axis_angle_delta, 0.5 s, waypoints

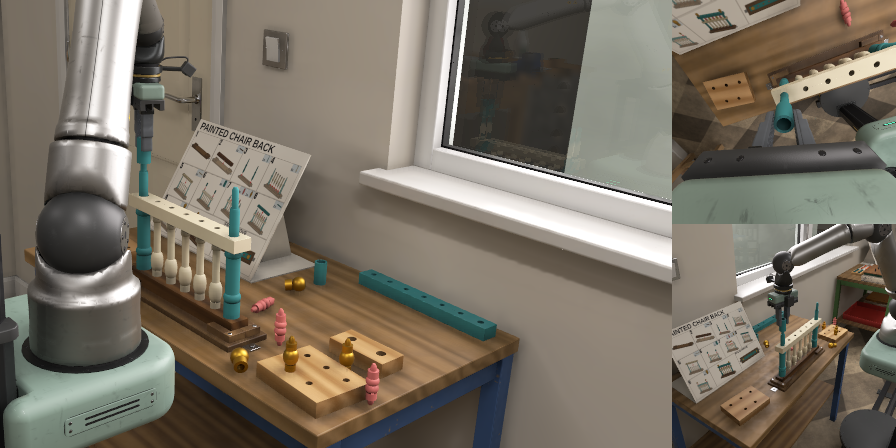R 391 420 300, 0 0 -100, -25 -97 0, 26. Base. Camera -441 -921 657, 68 66 -31, 71 -70 7

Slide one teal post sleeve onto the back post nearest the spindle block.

position: 0.0 0.0 -3.2; gripper: 0.0
base: 0.0 0.0 0.0
